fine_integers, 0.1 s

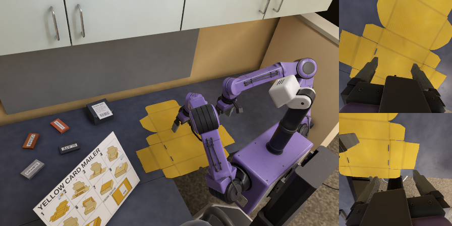R 365 -87 198, 0 0 -100, 0 -100 0, 94. L 484 68 128, 21 0 -98, -1 -100 0, 94. Base. Camera -149 827 1188, 49 -51 -71, -64 -76 11
36543,-8747,19790,-31390,-24,-78,9400,48441,6794,12800,31230,-86,3347,9400,0,0,0

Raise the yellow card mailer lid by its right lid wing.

36872,-8558,19670,-31414,-23,-9,9400,48757,6924,12569,31213,-79,3281,9400,-1809,25,-289
